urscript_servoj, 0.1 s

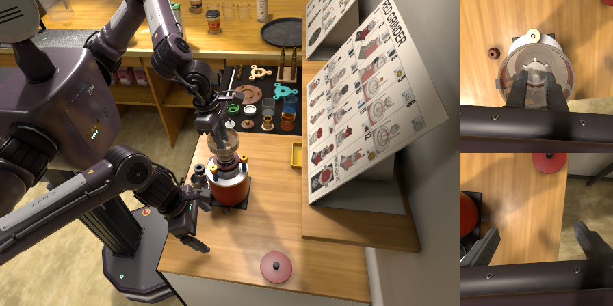R joints 127 60 -118 120 -70 1 -41, 498 -239 193, 37 7 -93, 16 -99 0, 100. L joints 135 9 -116 93 -65 31 -16, 508 -4 265, 20 -4 -98, -18 -98 0, 22. Torso joints 770. Base. Camera 659 -541 856, -16 63 -76, 98 16 -7
servoj([2.2159, 1.0542, -2.0571, 2.0974, -1.2273, 0.0138, -0.7113]) # right
rq_move(22) # right
servoj([2.3504, 0.1630, -2.0308, 1.6301, -1.1382, 0.5455, -0.2850]) # left
rq_move(203) # left
set_torso([0.770])
set_base([0.000, 0.000, 0.0000])

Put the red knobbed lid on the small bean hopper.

servoj([2.1460, 1.0165, -2.0725, 2.0168, -1.1563, -0.0458, -0.7335]) # right
rq_move(115) # right
servoj([2.3979, 0.1676, -2.0208, 1.5992, -1.1763, 0.6042, -0.3250]) # left
set_base([0.000, 0.000, -0.0004])
